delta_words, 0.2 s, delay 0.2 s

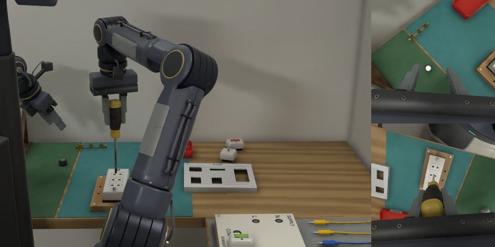R -176 501 1365, -1 100 1, -94 0 -34, 29. L -372 582 1552, 39 84 38, 70 0 -71, 50. Base. Camera 726, 0 35 94, 100 0 0

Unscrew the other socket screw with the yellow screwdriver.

R right 1 down 1 away 24 tipnear 1 cw 46 close 29 L right 0
